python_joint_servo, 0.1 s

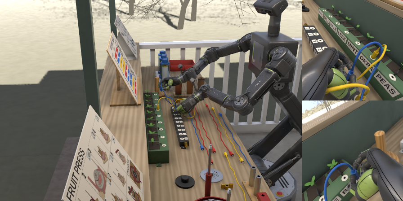R joints 60 36 -83 88 -1 -62 159, 661 -172 105, 72 44 -54, 52 -85 0, 1, tips 16 37 105, 19 61 108, 6 45 62, -10 44 55, -22 42 50. L joints 44 16 -71 87 -18 -86 156, 600 69 66, 77 -29 -56, -35 -94 0, 1, tips 17 -36 106, 18 -58 109, 7 -45 62, -10 -43 55, -22 -43 50. Torso joints 402. Base. Camera 814 1810 886, -4 -92 -40, -100 5 -2
right.servo_j([1.044, 0.627, -1.451, 1.541, -0.026, -1.076, 2.767])
right.gripper.move(0.001)
right.move_thumb(0.016, 0.037, 0.105)
right.move_index(0.019, 0.061, 0.108)
right.move_middle(0.006, 0.045, 0.062)
right.move_ring(-0.010, 0.044, 0.055)
right.move_little(-0.022, 0.042, 0.050)
left.servo_j([0.761, 0.273, -1.243, 1.513, -0.308, -1.499, 2.720])
left.gripper.move(0.001)
left.move_thumb(0.017, -0.036, 0.106)
left.move_index(0.018, -0.058, 0.109)
left.move_middle(0.007, -0.045, 0.062)
left.move_ring(-0.010, -0.043, 0.055)
left.move_little(-0.022, -0.043, 0.050)
torso.move(0.402)
base.move(0.000, 0.000, 0.000)

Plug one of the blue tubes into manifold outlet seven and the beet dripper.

right.gripper.move(0.000)
right.move_thumb(0.018, 0.046, 0.101)
right.move_index(0.020, 0.051, 0.103)
left.servo_j([0.761, 0.272, -1.243, 1.512, -0.308, -1.499, 2.720])
left.gripper.move(0.000)
left.move_thumb(0.018, -0.046, 0.101)
left.move_index(0.020, -0.047, 0.102)
